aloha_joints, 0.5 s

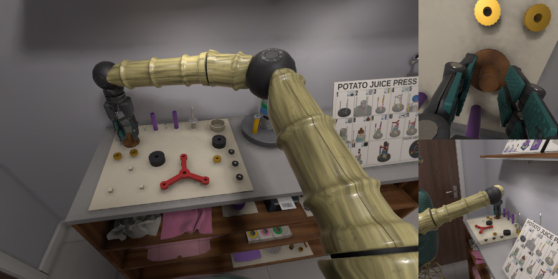R joints 105 -1 78 77 -72 -82 71, 725 281 53, -1 0 -100, -7 100 0, 39. Torso joints 510. Base. Head -3 41. Camera 134 -4 527, 75 -4 -66, -5 -100 0
[1.826, -0.026, 1.364, 1.342, -1.264, -1.428, 1.247, 0.34, 0.510, 0.000, 0.000, 0.000, -0.049, 0.719]

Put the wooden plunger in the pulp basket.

[1.826, -0.026, 1.363, 1.343, -1.264, -1.427, 1.248, 0.09, 0.510, 0.000, 0.000, 0.000, -0.049, 0.718]
